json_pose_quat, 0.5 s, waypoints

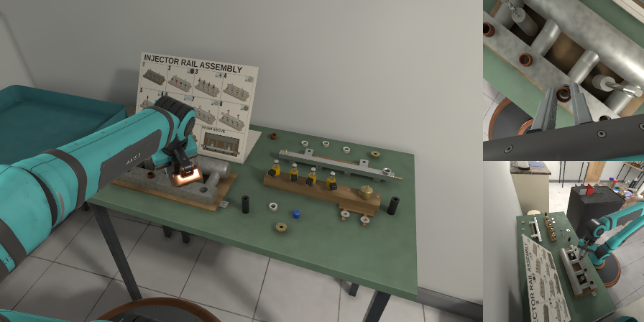R 333 246 83, 6 34 -94, 98 -18 0, 20. Camera 50 -420 671, 48 62 -62, 78 -63 -3
{"arm": {"position": [0.333, 0.246, 0.083], "rotation": [0.114, -0.755, -0.632, -0.133], "gripper": 0.020}}

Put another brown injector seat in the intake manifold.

{"arm": {"position": [0.333, 0.246, 0.077], "rotation": [0.140, -0.749, -0.626, -0.166], "gripper": 0.000}}
